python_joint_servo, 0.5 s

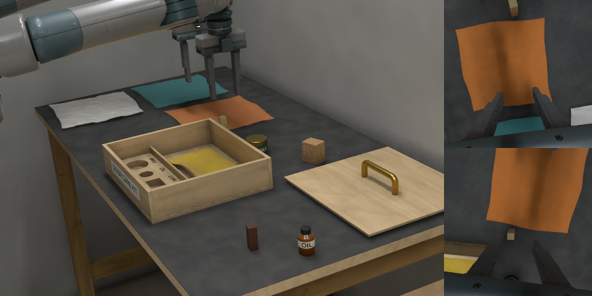R joints 98 11 -106 67 -77 79 -33, 721 -38 118, 0 0 -100, 100 -5 0, 60. L joints 98 22 -106 72 101 -80 -46, 730 152 118, -1 0 -100, -100 5 1, 60. Torso joints 723. Base. Camera -74 -1775 741, 38 85 -38, 90 -44 -9
right.servo_j([1.702, 0.187, -1.855, 1.167, -1.347, 1.385, -0.582])
right.gripper.move(0.060)
left.servo_j([1.707, 0.392, -1.856, 1.249, 1.771, -1.390, -0.798])
left.gripper.move(0.060)
torso.move(0.723)
base.move(0.000, 0.000, 0.000)

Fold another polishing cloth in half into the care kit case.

right.servo_j([1.615, 0.030, -1.860, 0.899, -1.360, 1.370, -0.673])
left.servo_j([1.641, 0.396, -1.877, 1.105, 1.750, -1.348, -0.945])
torso.move(0.724)
